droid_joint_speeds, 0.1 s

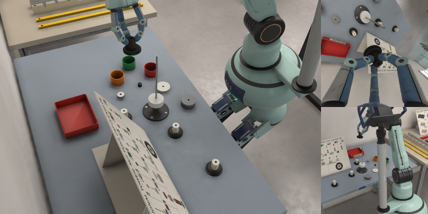R joints 11 17 67 29 93 -103, 503 28 1116, -3 47 -88, -4 88 47, 16, tips 0 -10 145, 17 9 146, -16 9 146. Torso joints 166. Base. Camera 768 804 1712, -29 -61 -74, -91 41 2

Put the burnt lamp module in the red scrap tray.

[0.06, 0.50, -0.40, 0.12, -0.23, 0.16, 1.00, 0.000, 0.000, 0.000, 0.000, 0.000, 0.000, 0.000, 0.000, 0.000, 0.000, 0.000, 0.000, 0.00]
